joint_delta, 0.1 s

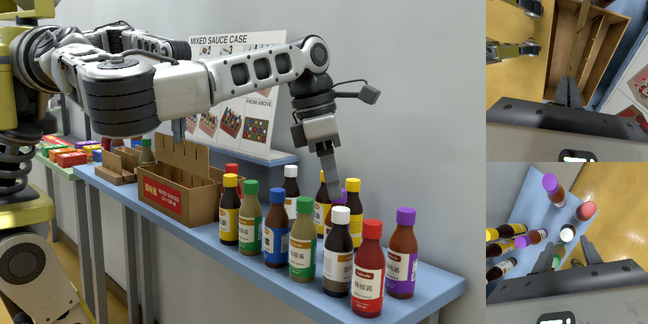R joints 130 104 -120 101 -108 89 -136, 336 -578 187, 18 -19 -97, -71 -70 0, 50. L joints 101 6 -98 98 -81 81 0, 361 -51 189, 0 0 -100, 100 0 0, 2. Torso joints 430. Base. Camera -213 -1031 390, 61 76 -23, 78 -62 0

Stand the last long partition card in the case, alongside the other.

L497500497501496497500498 B500500500
